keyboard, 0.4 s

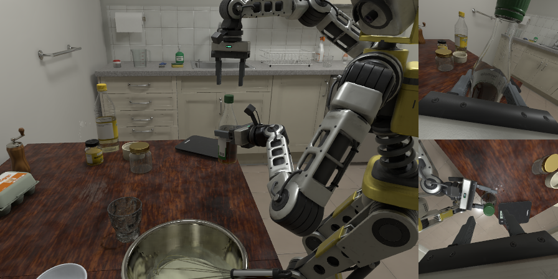R 66 170 910, 0 100 0, -95 0 32, 60. L 59 340 922, -66 18 73, 74 0 67, 64. Camera 1261, 0 38 93, 100 -1 0

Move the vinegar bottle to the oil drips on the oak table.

R> f8 w1 L> x10
